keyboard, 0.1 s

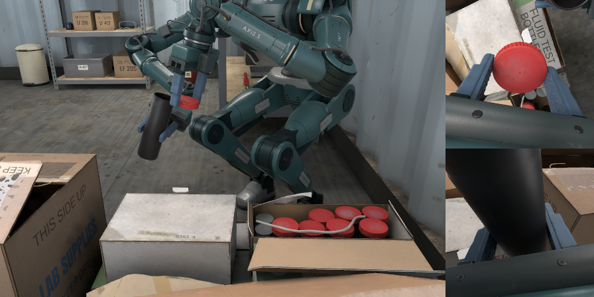R -183 333 902, -37 21 -90, -90 -32 29, 51. L -85 230 832, -25 97 0, 59 15 79, 62. Camera 857, 0 39 92, 100 1 0

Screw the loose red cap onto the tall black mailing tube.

R> x10 L> a7 r7 w17 e1 j2 x10
